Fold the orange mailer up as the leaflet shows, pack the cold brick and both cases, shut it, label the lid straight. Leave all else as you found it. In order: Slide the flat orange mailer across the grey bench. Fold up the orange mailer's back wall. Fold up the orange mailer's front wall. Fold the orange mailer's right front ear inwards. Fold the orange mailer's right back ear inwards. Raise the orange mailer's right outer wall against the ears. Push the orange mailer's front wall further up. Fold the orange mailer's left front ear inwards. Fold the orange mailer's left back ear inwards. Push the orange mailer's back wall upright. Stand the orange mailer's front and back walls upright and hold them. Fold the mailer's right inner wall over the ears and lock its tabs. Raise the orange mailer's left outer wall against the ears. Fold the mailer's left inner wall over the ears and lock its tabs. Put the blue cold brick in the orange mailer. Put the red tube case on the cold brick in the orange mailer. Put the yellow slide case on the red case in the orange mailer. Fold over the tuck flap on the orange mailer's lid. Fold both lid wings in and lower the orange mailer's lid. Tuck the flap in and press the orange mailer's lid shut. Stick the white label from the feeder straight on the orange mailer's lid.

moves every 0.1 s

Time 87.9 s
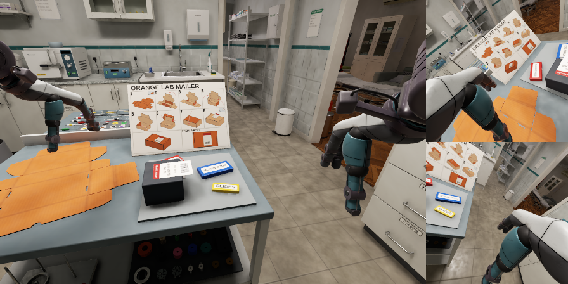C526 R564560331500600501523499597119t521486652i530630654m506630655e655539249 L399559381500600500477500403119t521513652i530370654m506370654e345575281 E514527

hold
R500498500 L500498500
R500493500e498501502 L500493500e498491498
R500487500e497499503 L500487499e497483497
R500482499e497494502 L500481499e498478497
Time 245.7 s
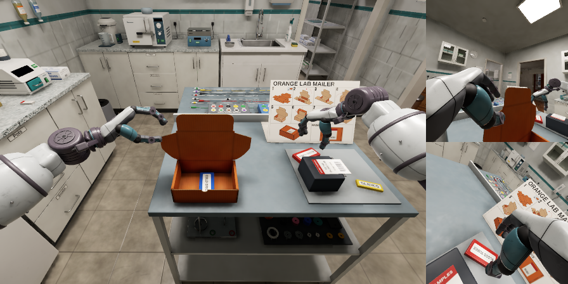C538 R605623414509600504457500590081t521507654i530609654m506609655e638593283 L454593386586548518480563425040t521472653i530412654m506412655e349595260 E500538

R502537503
R499534500
R499525500
R499514500
R499505500
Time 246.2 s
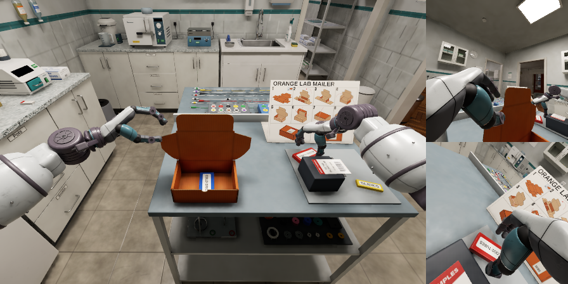C538 R605636415509599504458500591081t521507654i530609654m506609655e637599281 L454593386586548518480563425040t521472653i530412654m506412655e349595260 E500538

hold
hold
R500508500t500501500i500497501m500498500
R500515500t500504500i500494501m500495500e500502499
R499518500i500495500
R500513500t500504500i500497500m500495500
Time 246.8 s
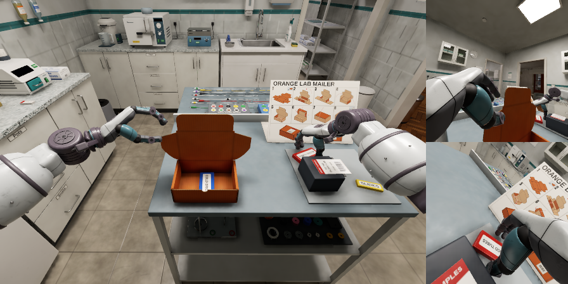C538 R605641415509599505458500591074t522510654i530604655m506605655e636600280 L454593386586548518480563425040t521472653i530412654m506412655e349595260 E500538

Rt500503500i500496500m500495500
R500502500t500503500i500495500m500495500
Rt500504500m500495500
Ri500495500m500495500
Rt500504500i500495500m500495500
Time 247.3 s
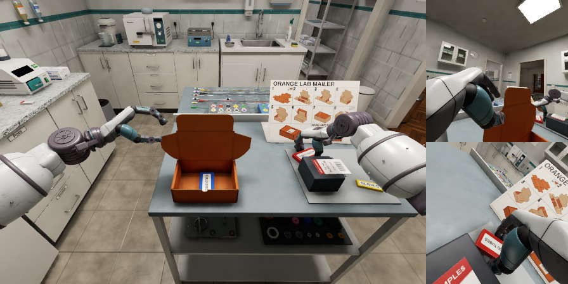C538 R605643415509599505458500591063t522515654i530599655m506598655e636600280 L454593386586548518480563425040t521472653i530412654m506412655e349595260 E500538

Rt500504500i500495500m500495500
Rt500504500i500494500m500495500
Rt500504500i500494500m500495500
Rt499500500i500494500m500494500
Rt500504499i500498499m500499499
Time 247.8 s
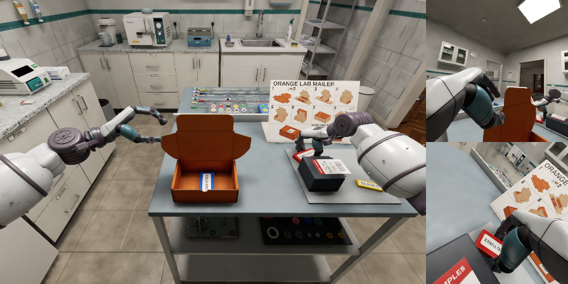C538 R605643415509599505458500591052t522518654i530591655m506591655e636600280 L454593386586548518480563425040t521472653i530412654m506412655e349595260 E500538

Rt500512499i500495499m500498499
Rt501519497i500492498m500497498
Ri500490498m500495498
Rt501518497i500488497m500493498
R500499500i500488498
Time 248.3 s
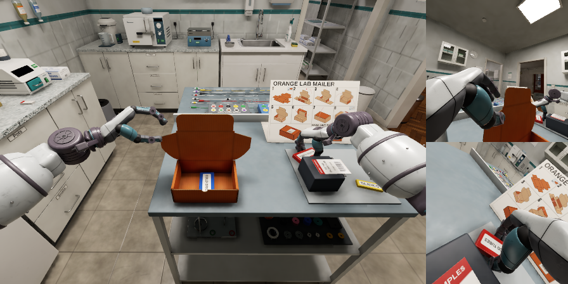C538 R605643415509599505458500591050t521520653i530590654m506591654e636600280 L454593386586548518480563425040t521472653i530412654m506412655e349595260 E500538

R500495500
R500489500
R500481500
R500474500
R500463500
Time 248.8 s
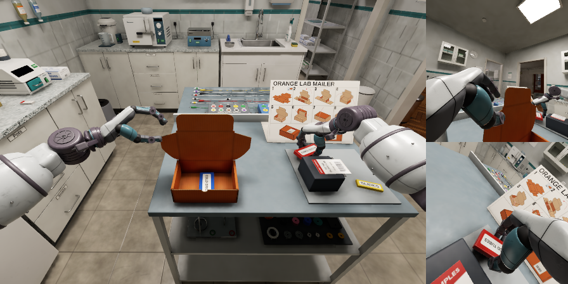C538 R605635415509599505458500591050t521520653i530590655m506591654e637598281 L454593386586548518480563425040t521472653i530412654m506412655e349595260 E500538

R499454499
R495453497500498500500
R489460492499495500500
R480472484499491500500
R470481477500486500500
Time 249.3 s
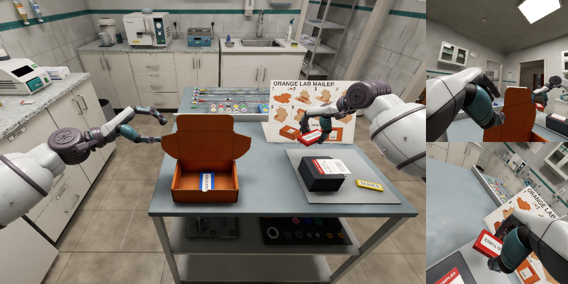C538 R600614411509599505452500588050t521520653i530590655m506591654e640591283 L454593386586548518481563425040t521472653i530412654m506412655e349595260 E500538

R460493469500481501500
R453500464500478501500
R451505461499477501500e503505491
R450504461499477501500e501505494
R450505462499477501500e498507497
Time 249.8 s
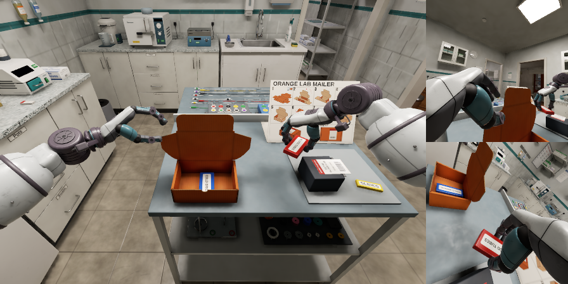C538 R577613393507599509423499563050t521520653i530590655m506591654e642594278 L454593387586548518481563425040t521472653i530412654m506412655e349595260 E500538

R449506462499476501500
R449504463499477501500
R449505465499478501500t502518498i499488498
R447506471499480501500
R446505478499483501500
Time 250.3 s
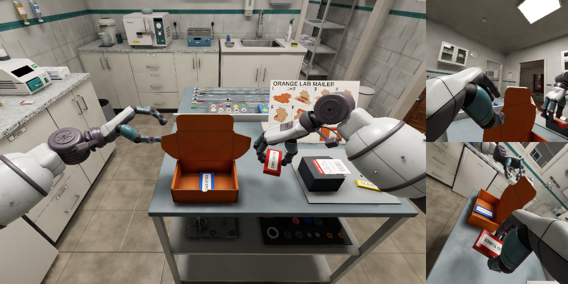C538 R550616375502599511404499528050t522520653i530590655m506590654e637599280 L454593387586548518480563425040t521472653i530412654m506412655e349595260 E500538

R445505486499486501500
R443504492499489501500
R442504498499492500500
R442503503500493500500
R442503504500494500500
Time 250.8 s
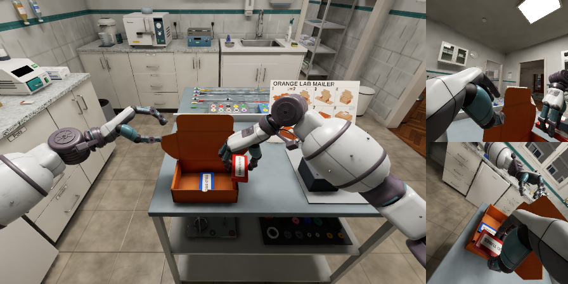C538 R520618371500599510400499509050t522520653i529590655m505590654e620604294 L454593387586548518480563425040t521472653i530412654m506412655e349595260 E500538

R443504505500495500500
R448509505500495500500
R456515504501496500500
R471525503501497500500
R485532502
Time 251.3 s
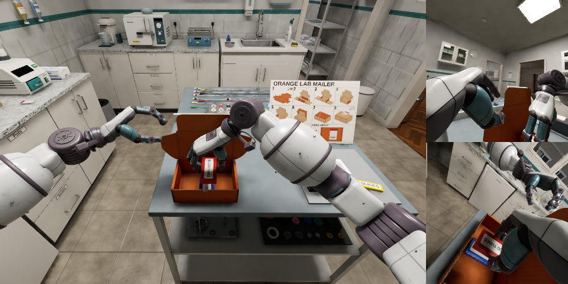C538 R495625374501599510400500501050t522520653i529590655m505590654e601608304 L454593387586548518481563425040t521472653i530412654m506412655e349595260 E500538

R495536502e497511492
R499534501
R501527501
R501519500
R500509500
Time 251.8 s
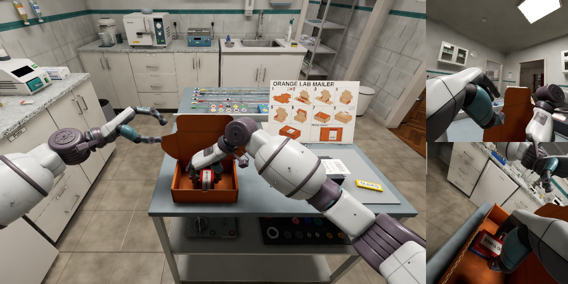C538 R494641375500599510400500500050t522520653i529590655m505590654e600614300 L454593387586548518480563425040t521472653i530412654m506412655e349595260 E500538

hold
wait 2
Rt501514498i500491498m500496499
Rt500505500i500497500m500498500
Rt500499500i500501500m500501500
hold
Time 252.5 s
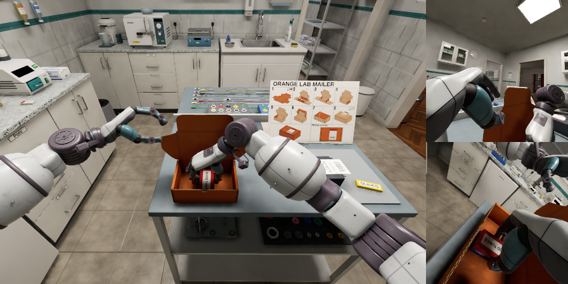C538 R494641375500599511400500500051t522519654i529591655m505591654e600614300 L454593387586548518480563425040t521472653i530412654m506412655e349595260 E500538

Ri500501500m500501500
Rt500499500i500501500m500501500
Rt500497500i500503500m500503500
Rt500494500i500509500m500508500
Rt500497500i500507500m500507500
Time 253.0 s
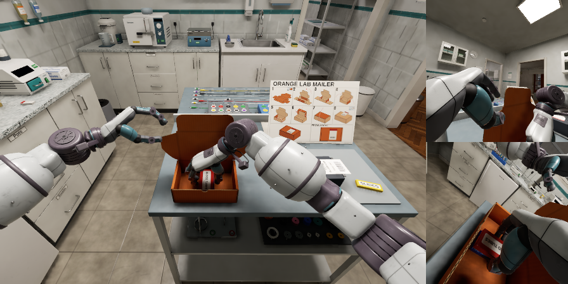C538 R494641375500599511400500500063t521514653i529598655m505597654e600614300 L454593387586548518480563425040t521472653i530412654m506412655e349595260 E500538

Rt500500499
R500499500t500502500
R500492499t500502500
R500483498
R502470497
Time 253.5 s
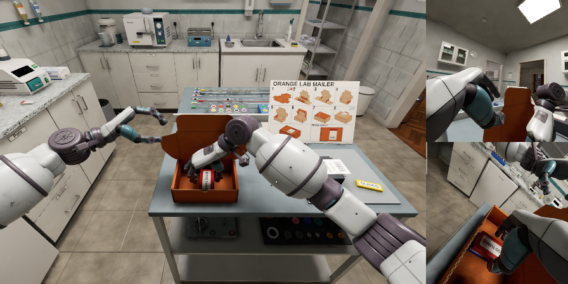C538 R494636374500599511400500500063t522516653i529600655m505600654e601613300 L454593387586548518480563425040t521472653i530412654m506412655e349595260 E500538

R506461495
R519461494
R533468492
R549475492
R554480492
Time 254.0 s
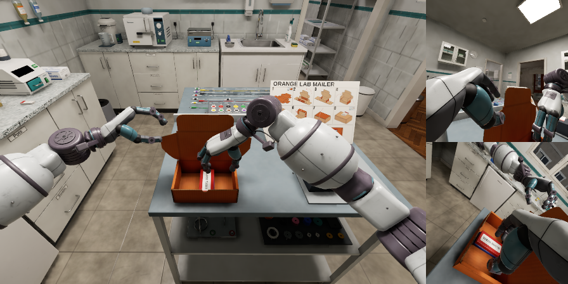C538 R510619370500599512400500500063t522516653i529600655m505600654e611606299 L454593387586548518481563425040t521472653i530412654m506412655e349595260 E500538

R537489494
R514497498
hold
hold
hold
